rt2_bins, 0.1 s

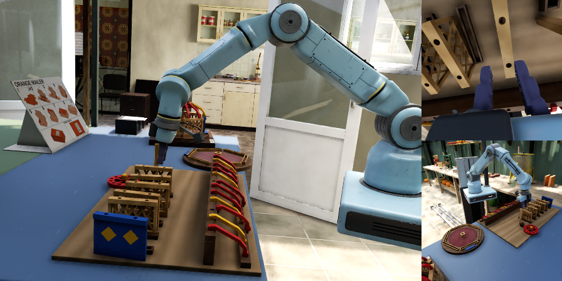R 649 240 124, 14 4 -99, 34 -94 1, 27. Base. Camera 188 1093 393, 35 -91 -21, -93 -37 7

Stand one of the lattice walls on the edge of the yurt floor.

0 131 127 126 128 128 128 158 128 128 128
